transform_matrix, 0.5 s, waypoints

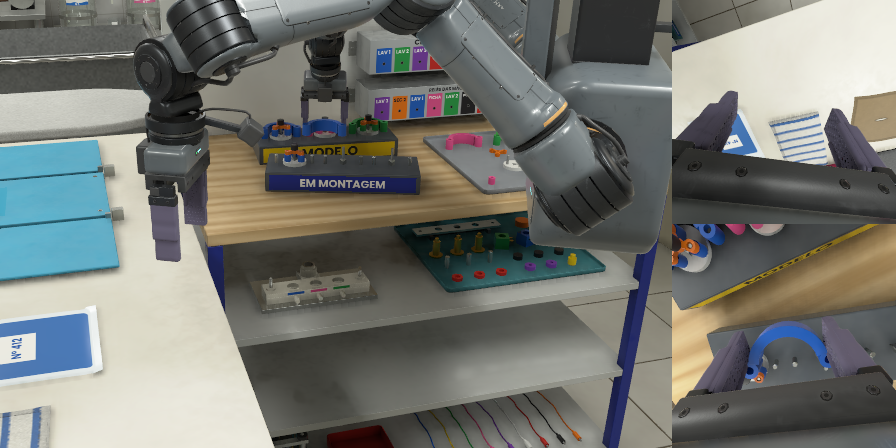R 527 -573 132, 4 -24 -97, -99 -17 0, 78. L 529 414 306, 0 0 -100, 0 100 0, 94. Base. Camera 190 1344 770, 14 -90 -42, -99 -17 2
right matrix: 0.167 -0.985 0.042 0.527 -0.956 -0.172 -0.236 -0.573 0.240 -0.001 -0.971 0.132; gripper: 0.078
left matrix: -1.000 0.001 -0.001 0.529 0.001 1.000 0.002 0.414 0.001 0.002 -1.000 0.306; gripper: 0.094
base: 0.000 0.000 0.000

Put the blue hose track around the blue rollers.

right matrix: 0.153 -0.988 0.038 0.587 -0.959 -0.158 -0.236 -0.530 0.239 -0.001 -0.971 0.132; gripper: 0.072
left matrix: -1.000 0.001 0.000 0.529 0.001 1.000 0.001 0.414 0.000 0.001 -1.000 0.306
